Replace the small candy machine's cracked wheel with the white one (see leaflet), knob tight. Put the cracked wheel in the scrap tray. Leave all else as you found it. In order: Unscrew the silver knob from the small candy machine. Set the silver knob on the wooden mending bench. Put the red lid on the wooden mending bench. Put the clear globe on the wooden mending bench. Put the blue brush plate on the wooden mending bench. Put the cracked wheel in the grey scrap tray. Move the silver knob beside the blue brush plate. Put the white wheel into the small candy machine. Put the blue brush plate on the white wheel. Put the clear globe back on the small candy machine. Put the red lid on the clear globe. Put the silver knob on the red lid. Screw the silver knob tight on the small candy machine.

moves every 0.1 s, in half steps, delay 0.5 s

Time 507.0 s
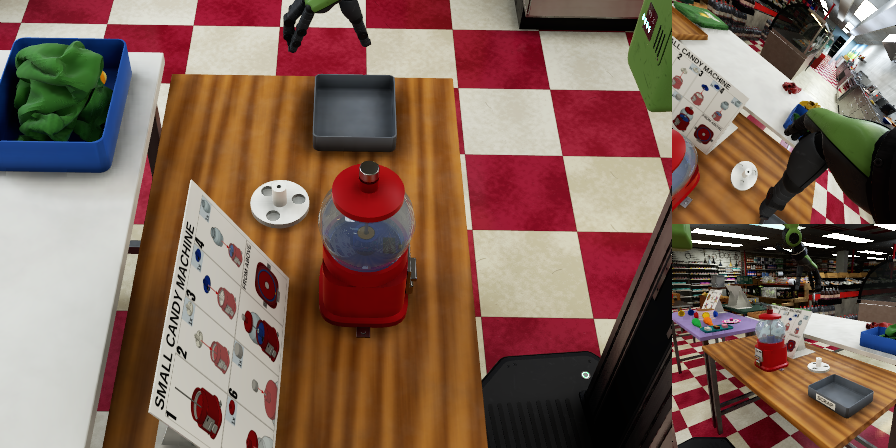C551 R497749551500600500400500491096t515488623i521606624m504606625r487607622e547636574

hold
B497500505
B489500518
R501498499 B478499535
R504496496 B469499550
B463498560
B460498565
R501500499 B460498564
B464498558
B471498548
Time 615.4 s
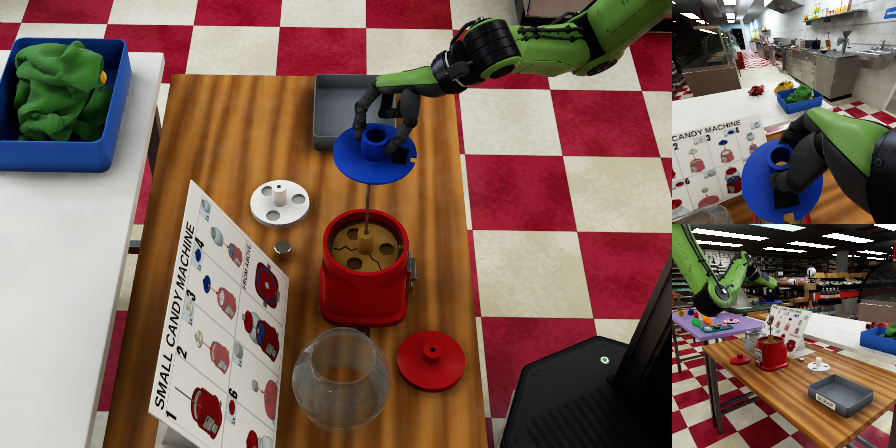C551 R517760509464582456423500563035t515521624i524571626m506571625r489543556e605753560

R519588535500472494500
R515578525499466499500
R509574520497464503500
R509578520497466506500
R512586520497474506500
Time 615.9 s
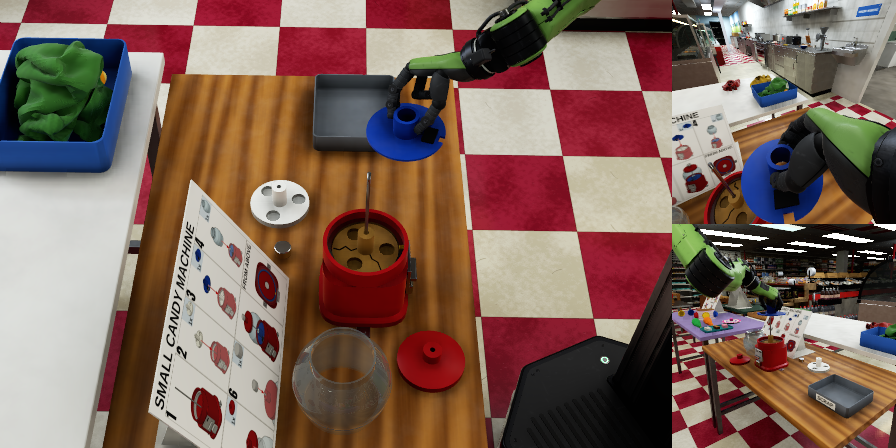C551 R530773530463584460429502570035t515521624i524571626m506571625r489543556e615735587

R515596522497486506500
R515600522
R513602524499502501500
R513598521500504500500
R510590518500504500500
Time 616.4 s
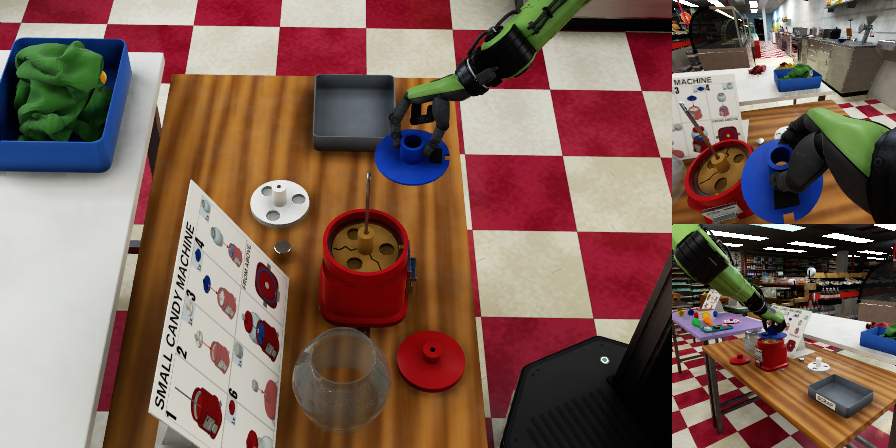C551 R534795537477584450411502545035t515521624i524571626m506571625r489543556e621729593

R507574515500504500500
R504558510500504500500
R503548506501504499500
R500544503501504499500
R499542501500504500500
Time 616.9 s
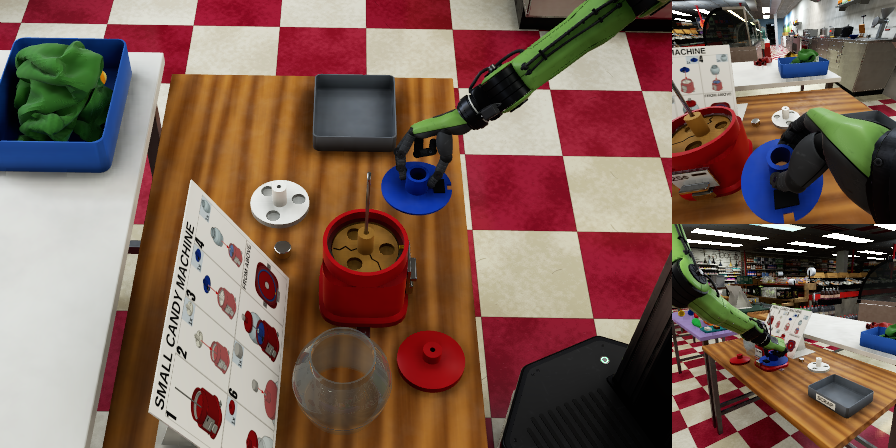C551 R538823544477582448409500541035t515521624i524571626m506571625r489543556e630743579

R499538501500504500500
R500530500
R500516500
hold
hold
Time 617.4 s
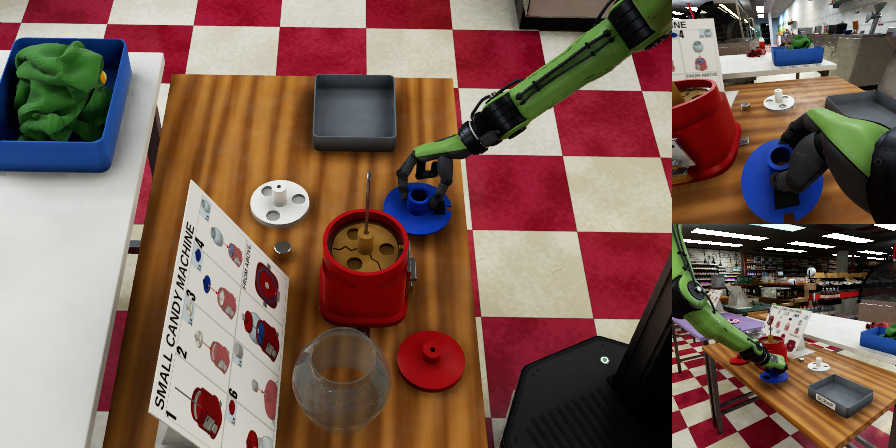C551 R540839546475582449410500544035t515521624i524571626m506571625r489543556e627751568

Rt500512498m500494499
Rt500505499i499497499m500497499
Rt500499500i500501500m500501500
Rt500498500i500502500m500502500
Rt500497500i500503500m500503500
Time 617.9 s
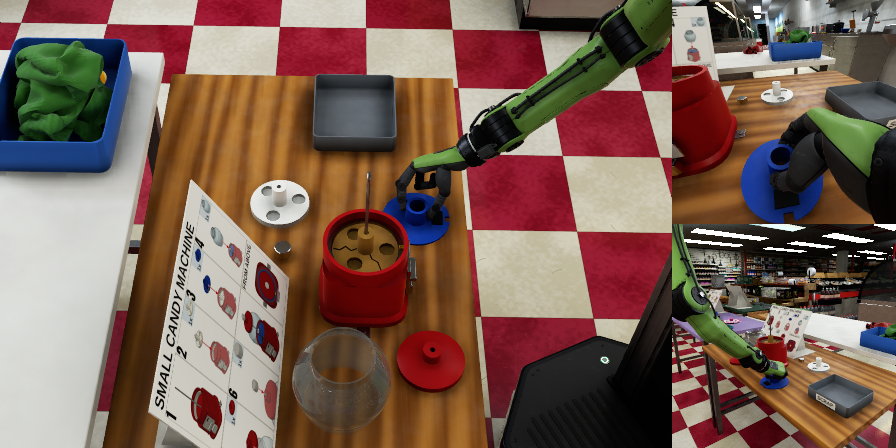C551 R540846546473582449411500546035t515521624i524571626m506571625r489543556e624754563

Rt500496500i500504500m500504500
Ri500505500m500504500r500499504
Rt500498500r501498506
R500498500m500502500r501497507
R500482500t500496500i500505500m500505500r500499505
R499462501500498500500t500502500i500498500m500499500r500500505
R493440490500496500500t500506500m500496500r500500502
R485424478500496500500t500502500i500498500m500498500r500500502
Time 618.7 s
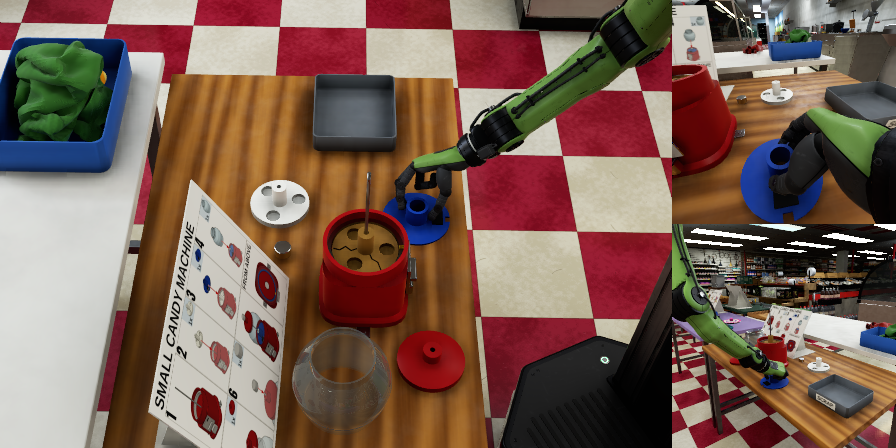C551 R540846546474582449411500546045t515516624i524576626m506576625r489542557e624754563

R476422461t500503500i500498500m500498500
R467426444t500499500i500499500m500500499
R462430439500502500500m500499500
R460430437500504500500
R462432439500506500500
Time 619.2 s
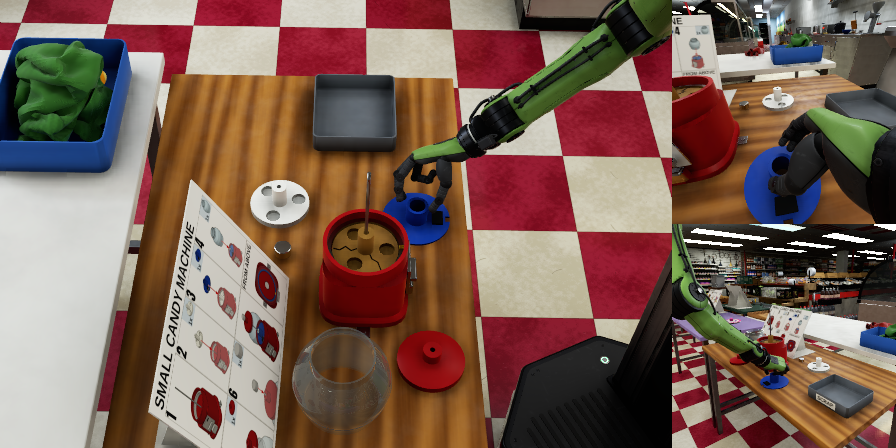C551 R539840546474582449411500545049t515515624i524579626m506579626r490540565e627751569

R462432439499506501500
R463436440499504501500
R463444440500504500500
R469466446
R473490453500498500500
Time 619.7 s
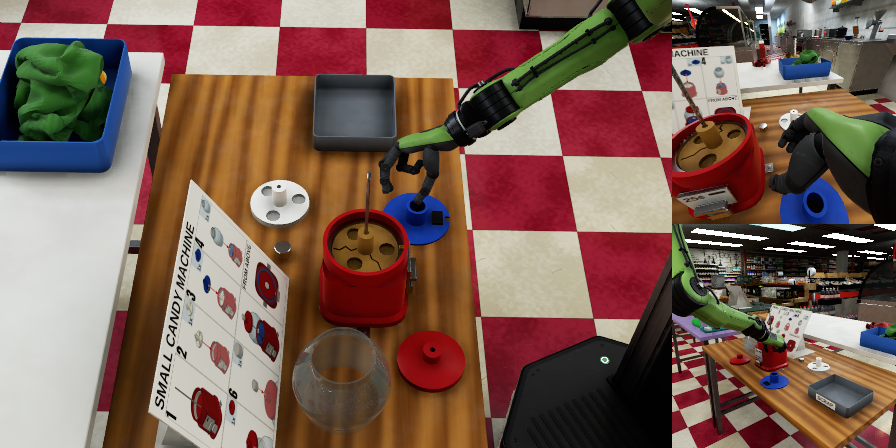C551 R531820533474582449411500545043t515518624i524576626m506576625r490540566e626749572

R479516461500496500500
R482530466500494500500
R485536469
R487538473500496500500
R490536479500496500500
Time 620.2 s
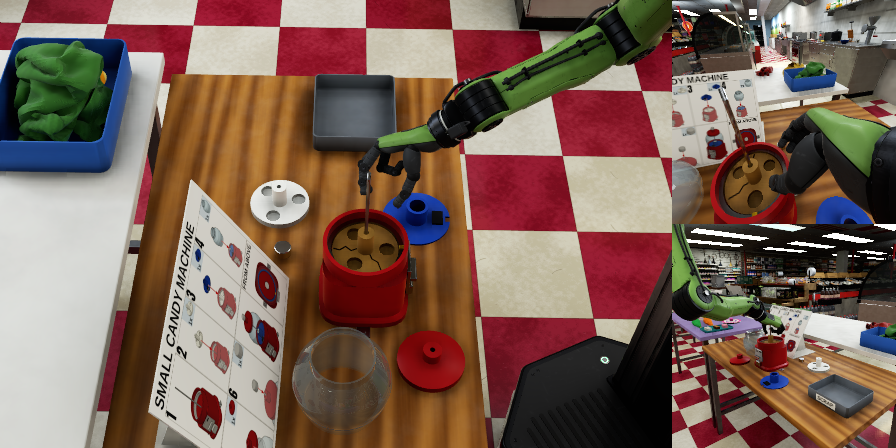C551 R520802515472582450413500549043t515517624i524576626m506576625r490540566e620754562

R491530483500496500500
R494518489
R498506496
hold
hold
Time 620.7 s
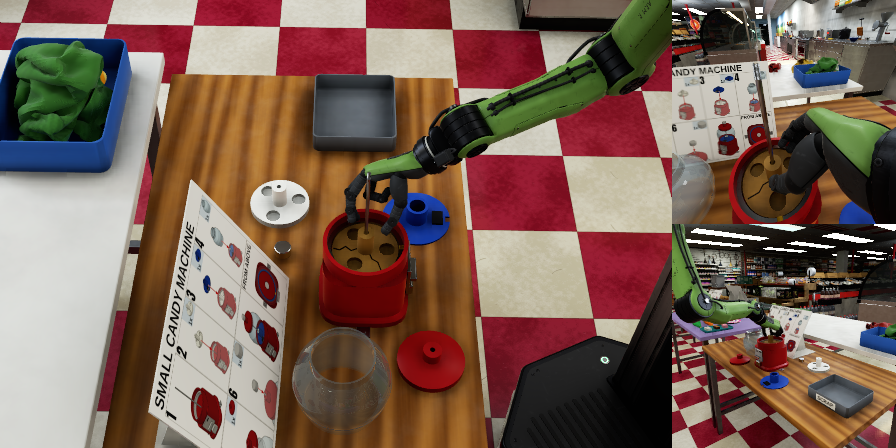C551 R515809507474582449411500546043t515517624i524576626m506576625r490540566e616759550

Rt500505500i500494500m500495500
hold
Ri500494500m500495500
Rt500504500i500494500m500495500
Rt500504500i500494500m500495500
Rt500504500i500494500m500495500
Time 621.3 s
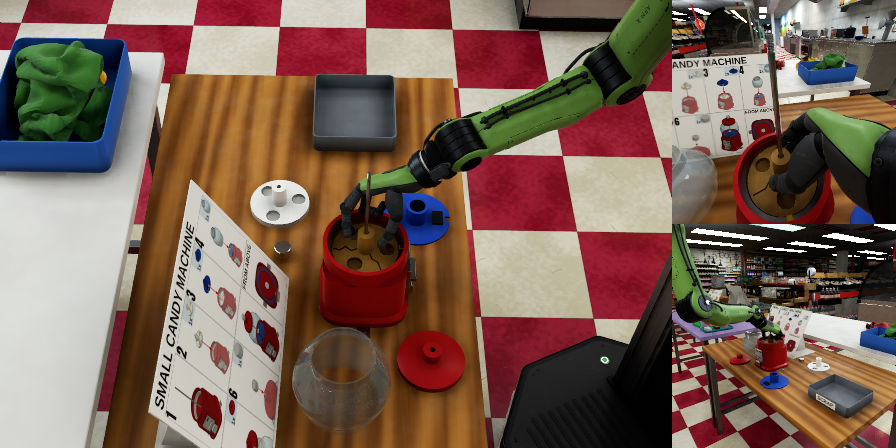C551 R514814504475582449410500544043t515517624i524576626m506576625r490540566e615760546

Rt500504500i500494500m500495500
Rt500504500i500498500m500495500
Rt499500500m500494500
Rt500505499i499496499m500498499
Rt501511498i499493498m500497498r500500497
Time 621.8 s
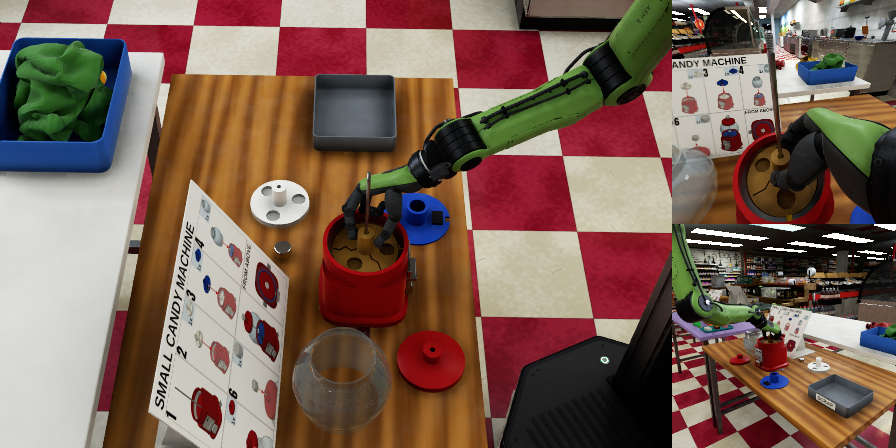C551 R514814504475582449410500544028t515524624i524566626m506568626r490540566e615760546

Rt501513497i499493498m500497498
Rm500496498r500500497
Rr500500497
Rr500500497
Ri499493498r500500497
Rr500501497
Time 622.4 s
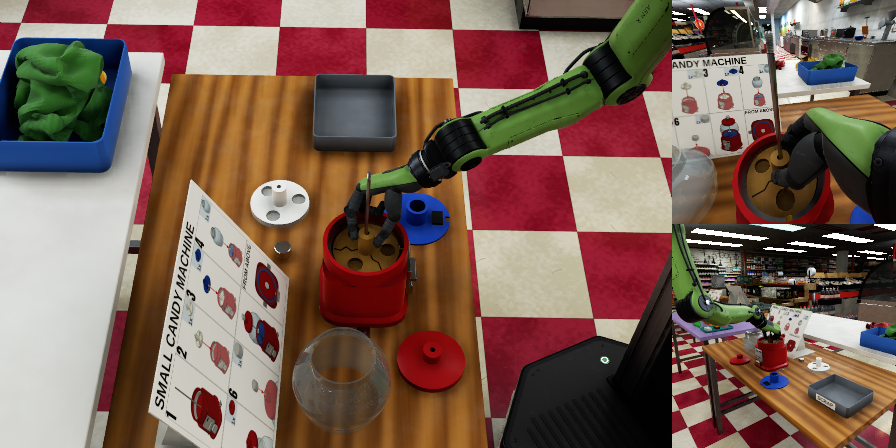C551 R514814504475582449410500544022t515525625i524563626m506563626r490540566e615760546

R500492500t501512497m500495498
R500472500r500501497
R500450500499502501500t501513497
R500434500500504500500i499492498r500501498
R501424499500506500500t501514496
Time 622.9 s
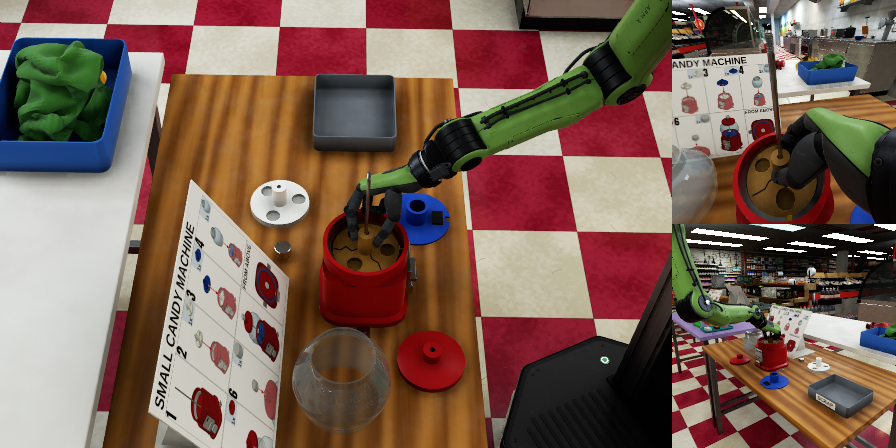C551 R514814504475582449410500544021t515526625i524563626m506563625r490540560e615760546

R501420499500506500500t502515496m499494498r500501499
R501420499500506500500i498492497r500501499
R500420497500506500500i498491497
R500420497500508500500
R501420499500508500500
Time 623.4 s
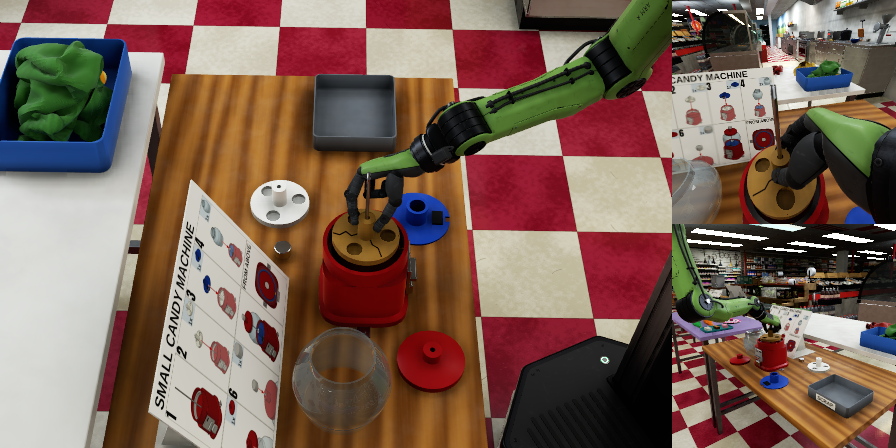C551 R513802504474582449411500546021t515526625i524563626m506563625r490542557e615759549

R501420499500508500500
R501422499500510500500
R501430499500508500500
R500446497500506500500
R500464497500504500500
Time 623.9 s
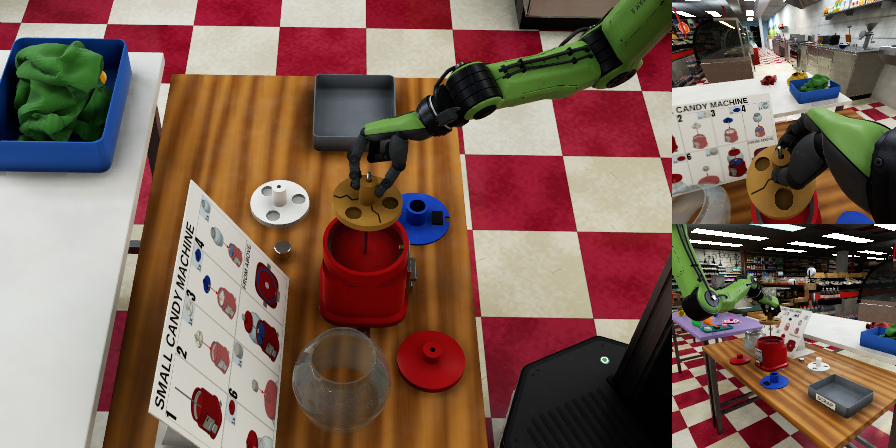C551 R513780504470582451415500552021t515527624i524562626m506563625r490543555e612757553

R501484499
hold
R500500500
hold
R500492500500502500500
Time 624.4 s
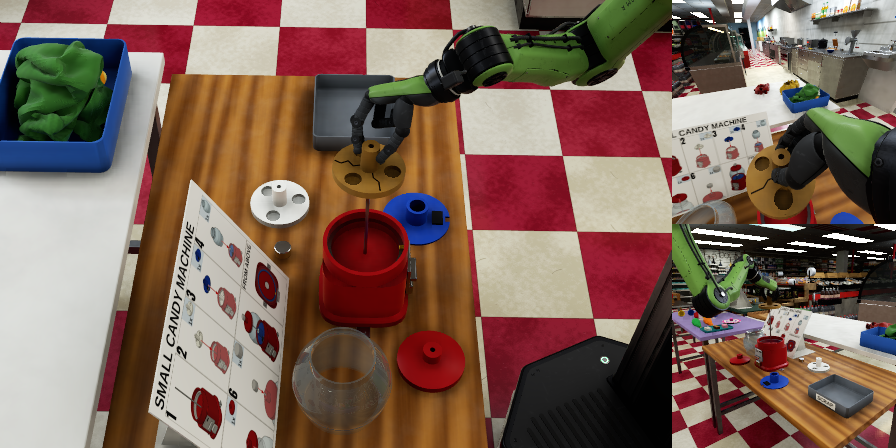C551 R514762504466582453419500558021t515527624i524562626m506563625r490543555e604756553

R500472503500506500500
R498462520500512500500
R493480551500522500500
R489504578500528500500
R487522592501532499500
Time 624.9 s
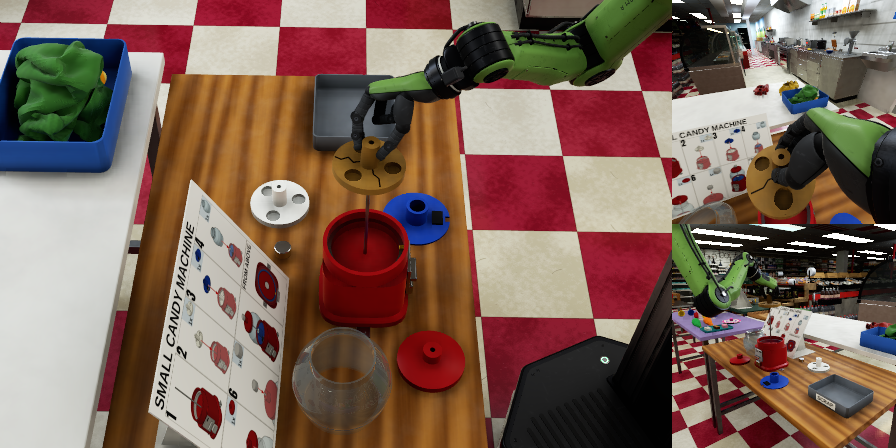C551 R514761504466582454419500559021t515527624i524562626m506563625r490543555e603755552

R485530597501532499500
R484536595500532500500
R485538594501530499500
R487540592503528500500
R485544591501526501500
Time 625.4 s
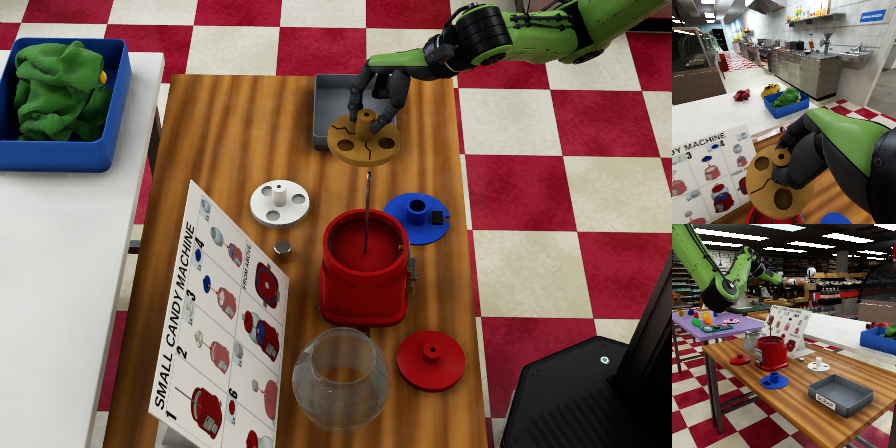C551 R512757517458582461431500573021t515527624i524562626m506563625r490543555e599751560

R485548591500524500500
R487550589500522500500
R487552587500520500500
R487554587500518500500
R487556587500514500500
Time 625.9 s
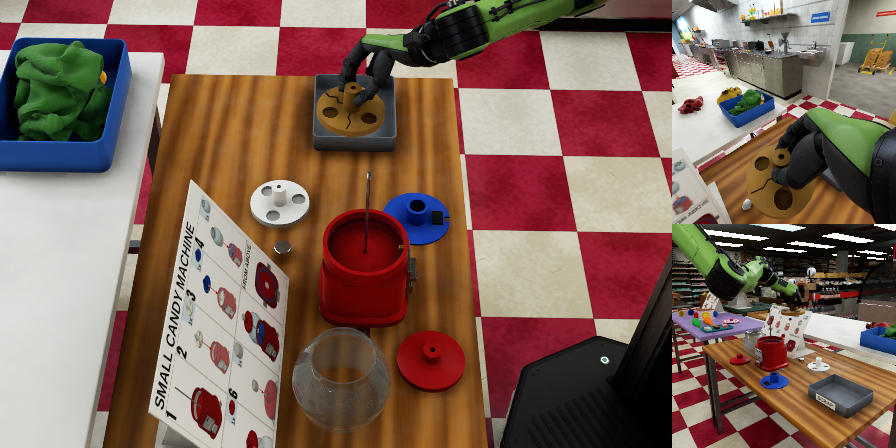C551 R507767540450583473453500588021t515527624i524562626m506563625r490543555e601740577

R487554587500510500500
R487552587500508500500
R485552585500508500500
R486550581
R489544570500502500500
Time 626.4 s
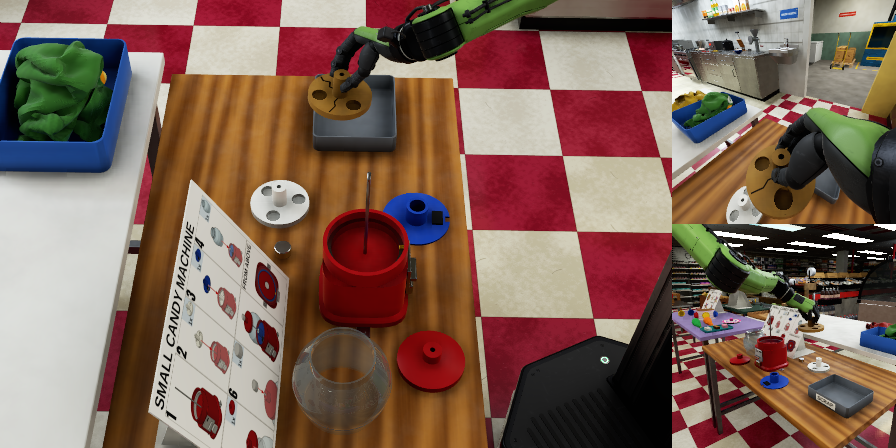C551 R503783568445582484472500596021t515527624i524562626m506563625r490543555e602734584

R491530553
R494518533
hold
R500498503
hold
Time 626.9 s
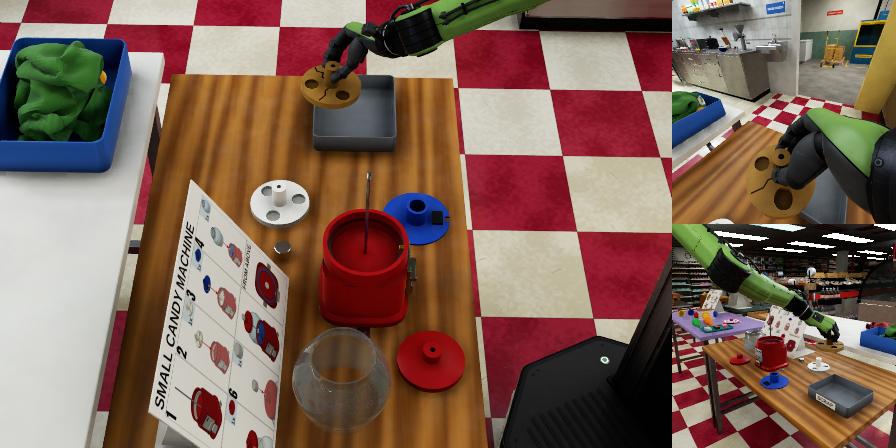C551 R499799591444582488479500598021t515527624i524562626m506563625r490543555e601734583

hold
B500500497
B500500485
B500500469
R504500501 B500500462
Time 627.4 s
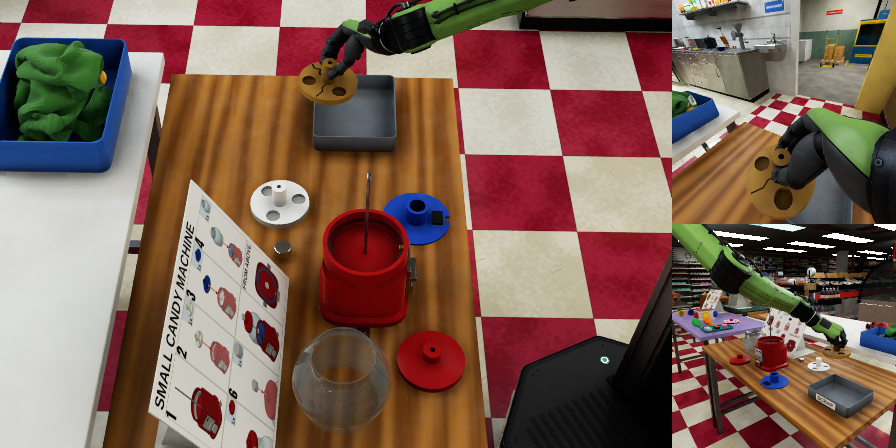C551 R498802597444582488479500598021t515527624i524562626m506563625r490543555e599735581

B500500469
hold
R496498496
hold
hold
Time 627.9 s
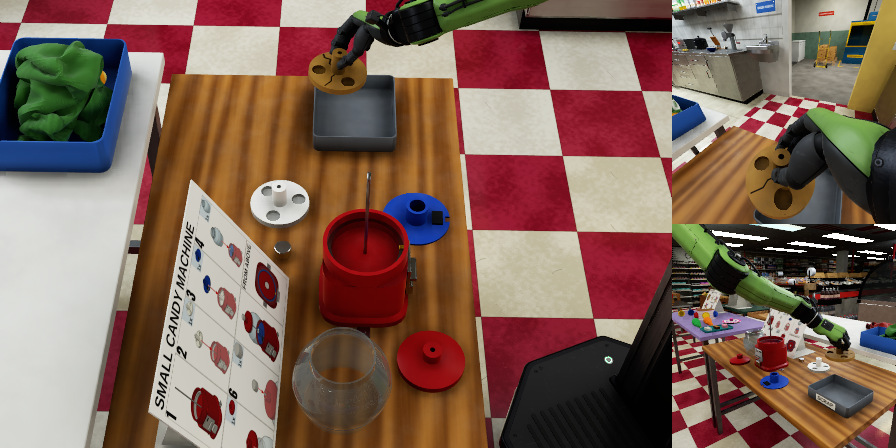C551 R504802607444582492485500599021t515527624i524562626m506563625r490543555e603735584

hold
hold
hold
R499510499t500515496m501494498e500510500
R499526499e500526500
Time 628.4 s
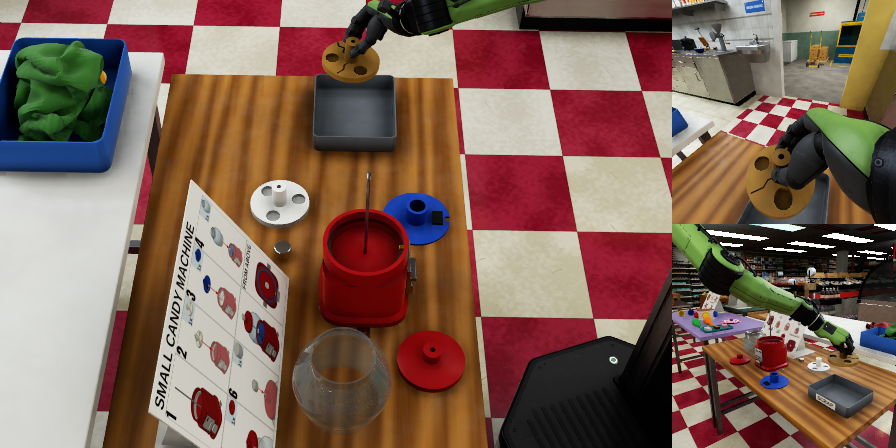C551 R509802612443582494489500599021t515527624i524562626m506563625r490543555e608735587

R501540499e500540500
R500550500e498546496
R500552500e497548494
R500548497e500546497
R500542497e500542500
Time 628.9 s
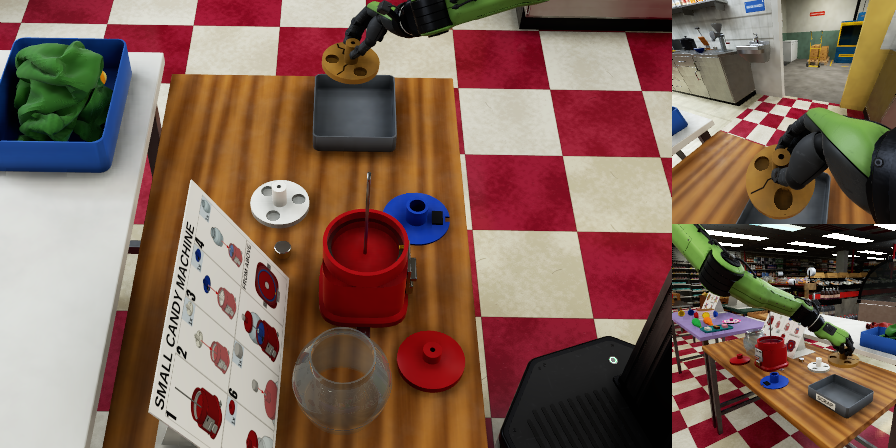C551 R509804613443582494489500599021t515527624i524562626m506563625r490543555e608736587

R500536500e502540504
R501526501t502515496e503532508
Re503516506
hold
hold
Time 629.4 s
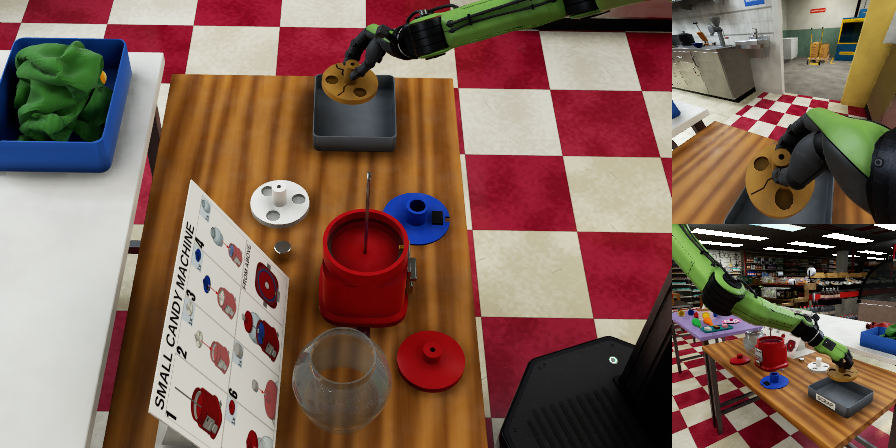C551 R509818612444582493488501599021t514527624i524562626m507563626r490543555e607749586

hold
hold
R500510500500494500500
R500518500500490500500
R501524501500486500500
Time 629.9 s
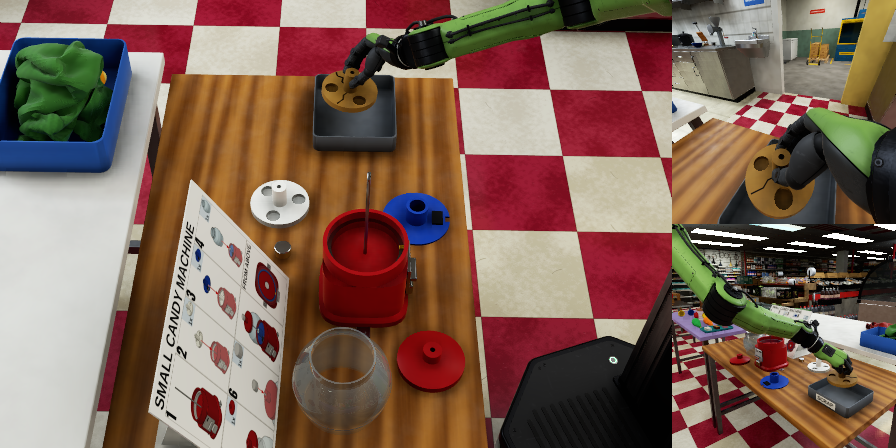C551 R509822613443582494489500599021t515527624i524562626m507563626r490543555e608755587

R501528501500484500500t503515496m499494497
R500534503500486500500
R499538501500486500500
R500540500500486500500
R500540500500488500500
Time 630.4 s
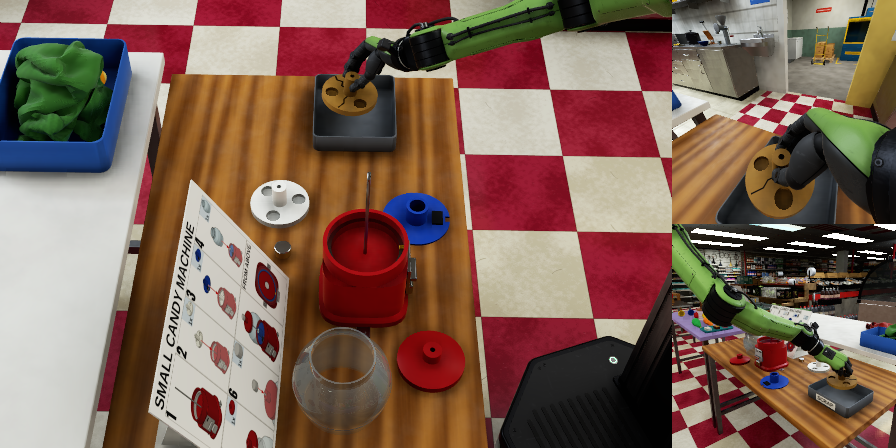C551 R509825613444582490483500599021t515527624i524562626m507563626r490543555e608756586

R501538501500492500500
R500532503500494500500
R499518501
hold
R501500501500500500500
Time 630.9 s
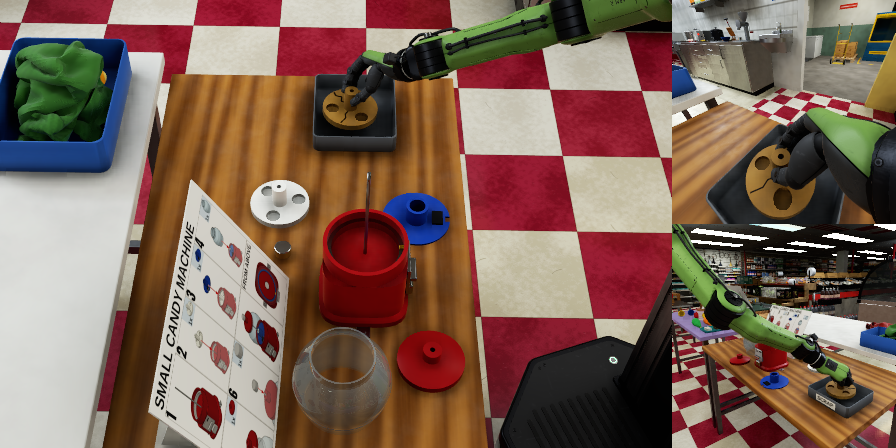C551 R509834613445582483471500596021t516527624i524562626m506563625r490543555e605759582

hold
hold
Rt500512497i498494498m500497499
Rt500504499i499498499m500499499
Rt500499500i500501500m500501500
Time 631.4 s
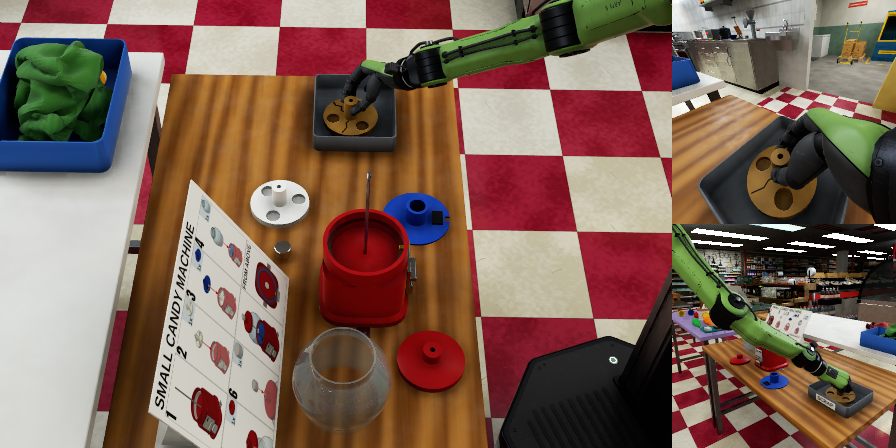C551 R509841613446582481466500594021t516527624i524562626m506562625r490543555e600761576

Rt500498500i501502500m500502500
Rt500497500i500503500m500503500
Rt500496500i500504500m500504500
R500500497t499496500i500507500m500506501r500498504
Rt499499500i500505500r500499505
Rr500500506
R500500500i499501500r500499506
R500496500t500498500i499503500m500504500
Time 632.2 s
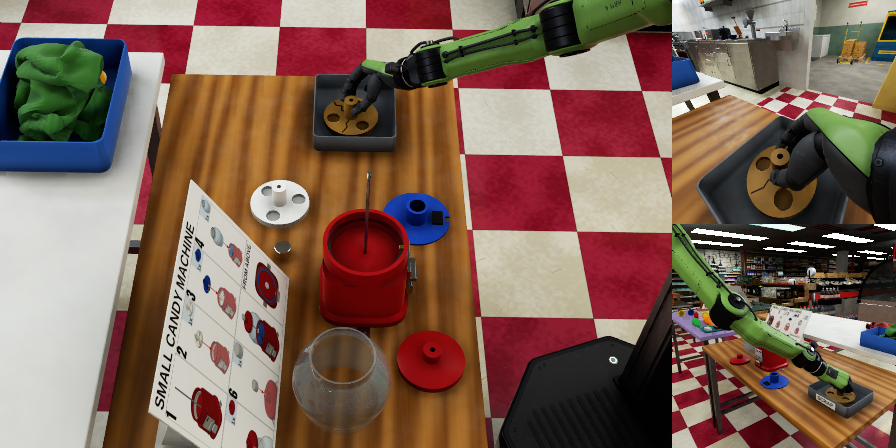C551 R509841613446582481466500594027t516524625i524566626m506565625r490543555e600761577

R500478500500504500500t500496500i500505500m500506500r500498504
R500456500500510500500
R497438492500518500500
R494432478500526497500t500497500i500502500m500502500
R482450447501524490500t500497500i500502500m500502500
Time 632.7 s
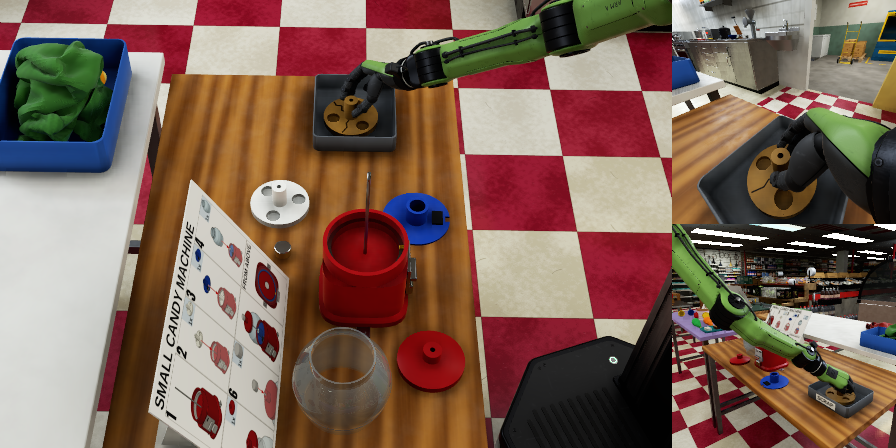C551 R509841613446582480466500594034t515522625i524571626m506571626r490541563e600761576

R467474419500516483500
R458486405500504480500
R457490403499494477500
R459490406499484477500
R459490406501478479500
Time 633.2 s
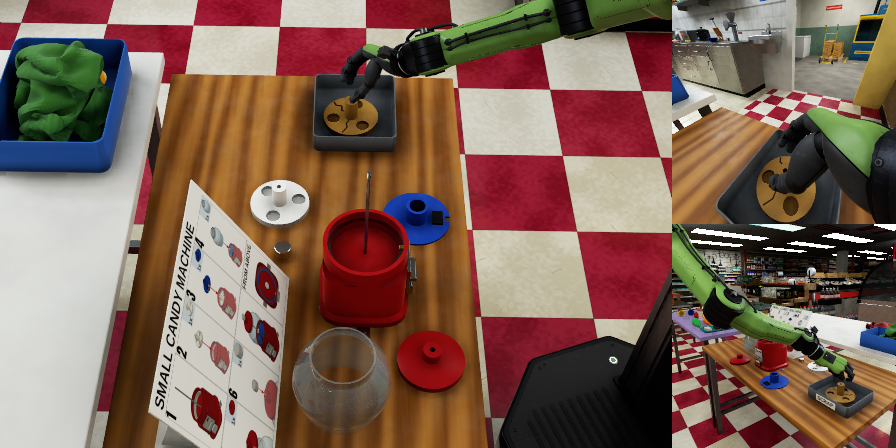C551 R508828611445583488479501598044t515518624i524576626m506577626r490540566e606758584

R462494412500474480500
R464494419501470482500
R467494427502468483500
R470494433504468484500
R472496437504468487500
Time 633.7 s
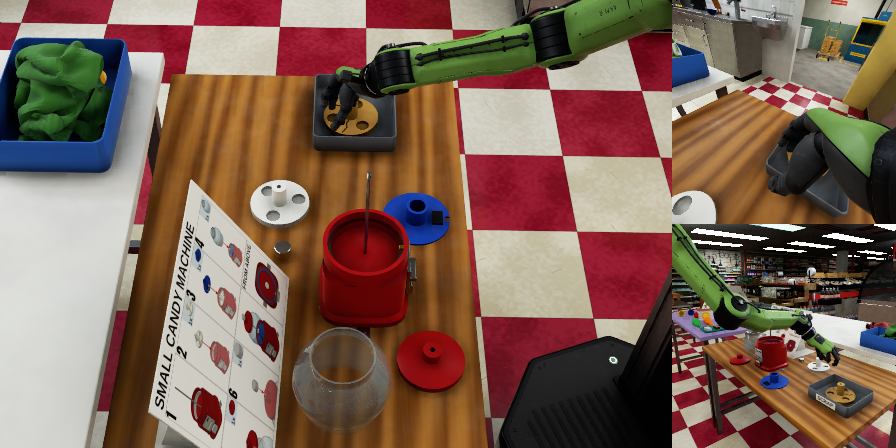C551 R498823585463592488478505598047t515515624i524578626m506578626r490540566e595763571

R473496441504468487500
R476494444505466489500
R477494445505466491500
R477496448505468491500
R479496450505468491500
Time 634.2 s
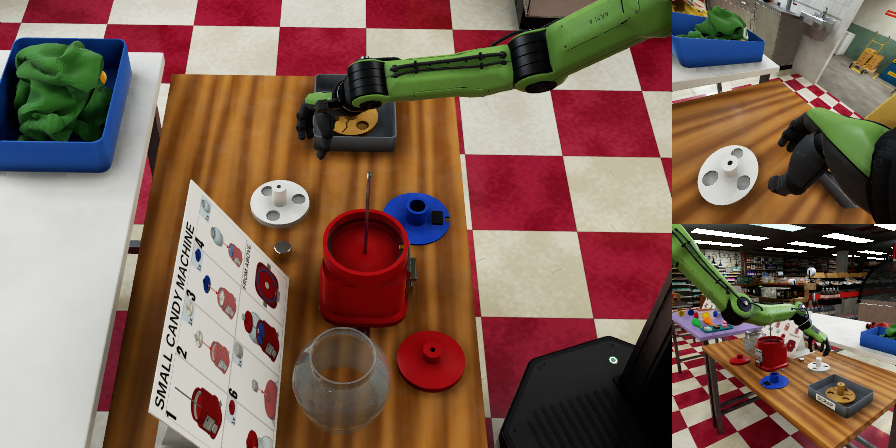C551 R489822564484597482452509587047t515515624i524578626m506578626r490540566e584764557

R482496458505472491500
R484498465506476494500
R487498471504480496500
R491498475503482497500
R495498485
